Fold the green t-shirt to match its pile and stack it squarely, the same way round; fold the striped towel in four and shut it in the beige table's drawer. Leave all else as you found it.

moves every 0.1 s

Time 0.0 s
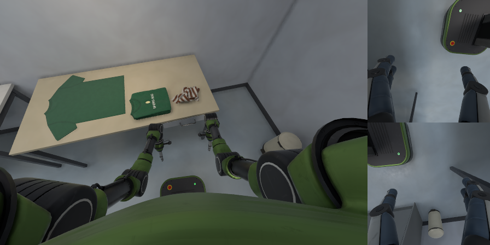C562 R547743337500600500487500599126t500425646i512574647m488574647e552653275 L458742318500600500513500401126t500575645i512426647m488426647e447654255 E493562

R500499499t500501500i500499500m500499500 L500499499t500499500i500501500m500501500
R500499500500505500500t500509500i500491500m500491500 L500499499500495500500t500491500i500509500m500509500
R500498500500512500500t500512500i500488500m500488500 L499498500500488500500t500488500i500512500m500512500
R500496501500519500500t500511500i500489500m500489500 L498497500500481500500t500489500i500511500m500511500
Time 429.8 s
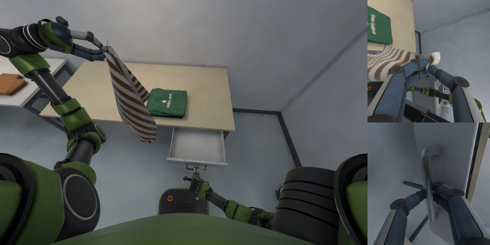C558 R523752304509558581506418557000t500498642i512501644m488501644e576655227 L431562360583547529554418480000t500505642i512493644m488494644e403620305 E500557

R497496491
R497496491
R497496491
R497497491
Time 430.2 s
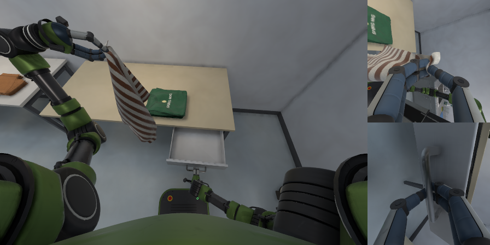C558 R523752301509558581506418557000t500498642i512501644m488501644e577654228 L431562360583547529554418480000t500505642i512493644m488494644e403619305 E500557

R497497491
R497496491
R497496491
R497496491
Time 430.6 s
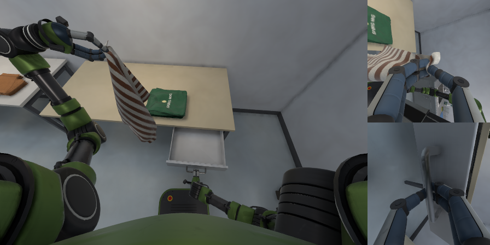C558 R523752299509558581506418557000t500498642i512501644m488501644e579654228 L431562360583547529554418480000t500505642i512493644m488494644e403619305 E500557

R497497491
R497497491
R497496491
R497496491
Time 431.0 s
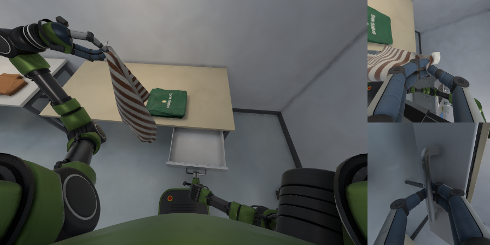C558 R523752296509558581506418557000t500498642i512501644m488501644e580654229 L431562360583547529554418480000t500505642i512493644m488494643e403620305 E500557

R497496491
R497497491
R497497491
R497496491
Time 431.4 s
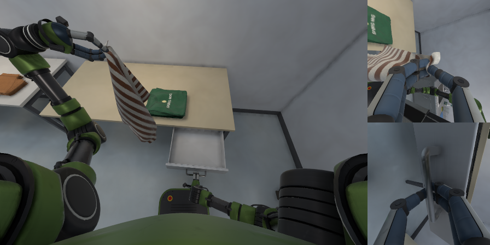C558 R523752294509558581506418557000t500498642i512501644m488501644e582654230 L431562360583547529554418480000t500505642i512493644m488494643e403620305 E500557

R497496491
R497496491
R497497491
R497497491
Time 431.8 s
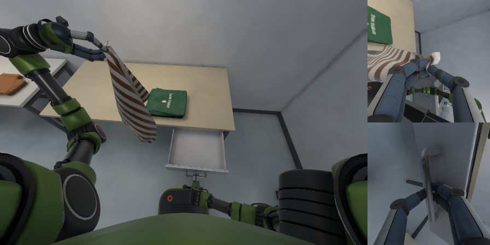C558 R522752292509558581506418557000t500498642i512501644m488501644e583653232 L431562360583547529554418480000t500505642i512493644m488494643e403619305 E500557

R497497491
R500499499500500500500m500483490
Rm500482490
hold
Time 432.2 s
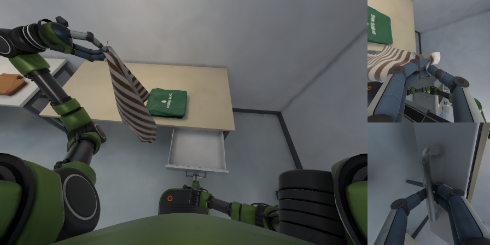C558 R522752291509558581506418557000t500499642i512501644m488502644e583653232 L431562360583547529554418480000t500505642i512493644m488495643e403620304 E500557

Ri500483490
hold
hold
hold
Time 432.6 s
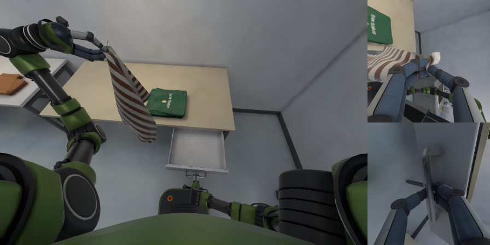C558 R522752292509558581506418557000t500499642i512501644m488501644e583654232 L431562360583547529554418480000t500505642i512493644m488495643e403620305 E500557

hold
hold
hold
hold
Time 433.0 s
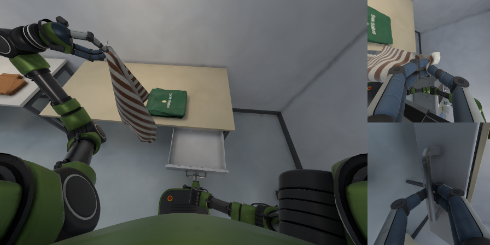C558 R522752292509558581506418557000t500499642i512501644m488501644e583654232 L431562360583547529554418480000t500505642i512493644m488495643e404620305 E500557

hold
hold
hold
hold
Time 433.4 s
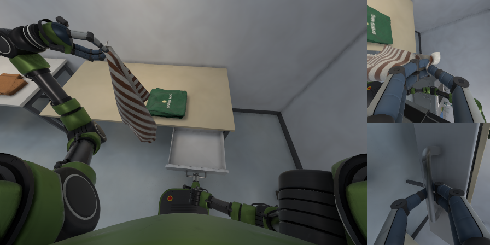C558 R522752292509558581506418557000t500499642i512501644m488501644e583654232 L431562360583547529554418480000t500505642i512493644m488495643e403620305 E500557

hold
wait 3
Rt500512493i500491495m500491495
Rt500499501i500502500m500501500
Rt500488503i500511502m500510502
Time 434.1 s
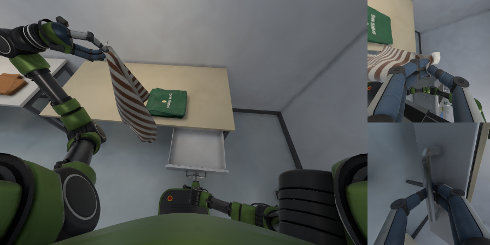C558 R522752292509558581506418557000t500498642i512502645m488502644e583654232 L431562360583547529554418480000t500505642i512493644m488495643e404620305 E500557

Rt500483503i500516502m500516502
hold
R501500499
hold
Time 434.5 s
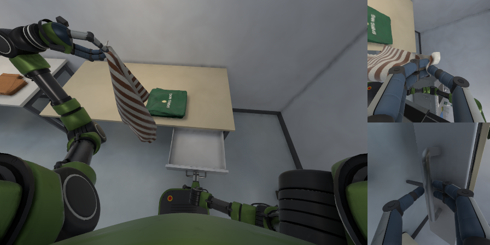C558 R522752292509558581506418557018t500482645i512517646m488517646e583653232 L431562361583547529554418480000t500505642i512493644m488495643e404620305 E500557

Rt500496500i500505500m500504500
Rt500494500i500506500m500506500
hold
hold
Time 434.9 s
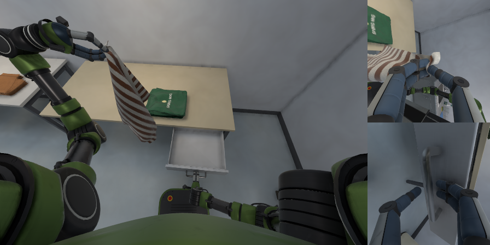C558 R522752292509558581506418557030t500476645i512523647m488523646e583654232 L431562361583547529554418480000t500505642i512493644m488495643e404620305 E500557

Rt500496500i500504500m500504500
hold
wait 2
R501499498t500499500i500502500m500502500
R500495493i500501500m500501500
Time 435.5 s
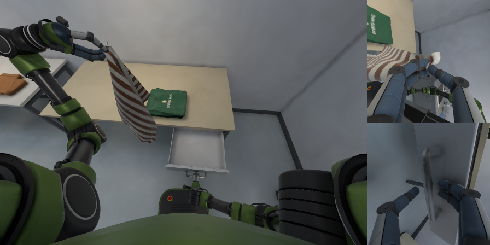C558 R522752292509558581506418557037t500472645i512526647m488526646e583654232 L431562361583547529554418480000t500505642i512493644m488495643e404620305 E500557

R499491488t500498500i500502500m500502500
R499488483
R499487482t500498500i500502500m500502500
R499487481
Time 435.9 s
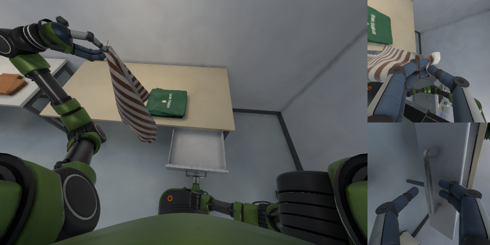C558 R522749287509558581506418557040t500471645i512528647m488528647e587653235 L431562361583547529554418480000t500505642i512493644m488495643e404620305 E500557

R500486482500501501500t500498500i500502500m500502500
R507480485499504505500
R515473490498507509500t500498500i500502500m500502500
R523467494496510513500
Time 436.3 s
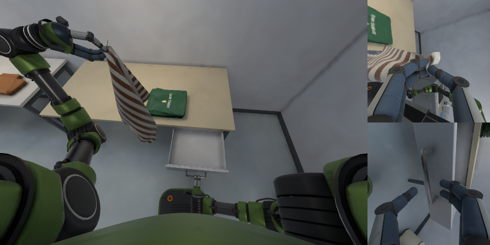C558 R524743282509559580511419558044t500469645i512530647m488530647e593650237 L431562360583547529553418480000t500505642i512493644m488495643e404620305 E500557

R525465495496511514500t500498500i500502500m500502500
R526464496496512515500i500502500m500502500
R526465495497512515500t500498500i500503500m500503500
R526465496496512515500i500502500m500502500
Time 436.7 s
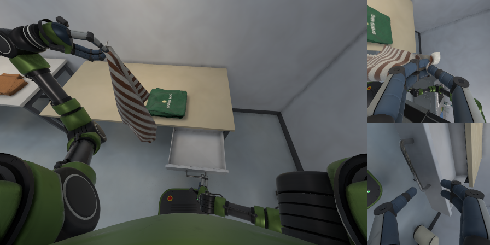C558 R532731281509565576532426559048t500467645i512532647m488532647e606643228 L431562360583547529554418480000t500505642i512493644m488495643e403620305 E500557

R526465496496511514500t500498500i500502500m500502500
R524467496497510513500t500498500
R522470496497510512500
R518476496498508510500i500501500m500501500
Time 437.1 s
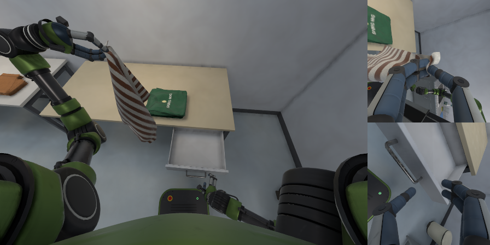C558 R540721280508570571550435558051t500465645i512534647m488534646e610633208 L431562361583547529554418480000t500505642i512493644m488495643e403620305 E500557

R511484498
hold
hold
hold
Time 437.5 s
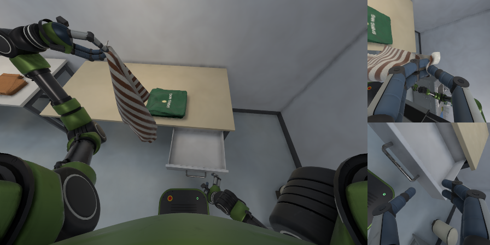C558 R543717280507571570556439556052t500465645i512534647m488534646e604630196 L431562361583547529553418480000t500505642i512493644m488495643e404619306 E500557

hold
hold
hold
hold
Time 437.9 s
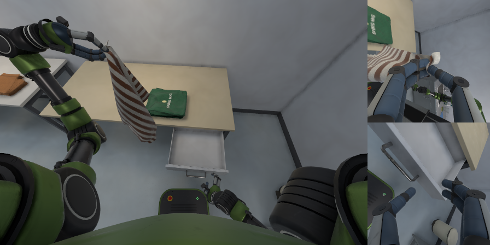C558 R542717280507571570556439556052t500465645i512534647m488534646e604630195 L431562361583547529554418480000t500505642i512493644m488495643e403619305 E500557

B500503500
B501507499
B501512499
B502516499
